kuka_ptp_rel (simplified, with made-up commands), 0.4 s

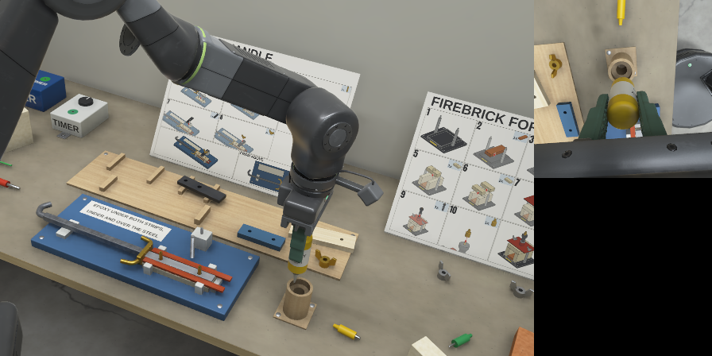R joints 75 45 73 0 62 50, 139 -564 151, 0 1 -100, -82 58 0, 31. Torso joints 472. Base. Camera -494 -298 772, 77 -24 -59, -23 -97 10

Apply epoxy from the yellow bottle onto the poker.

PTP_REL {A1 -7.12, A2 -7.43, A3 12.72, A4 0.06, A5 -5.27, A6 7.08}
GRIP(28.5)
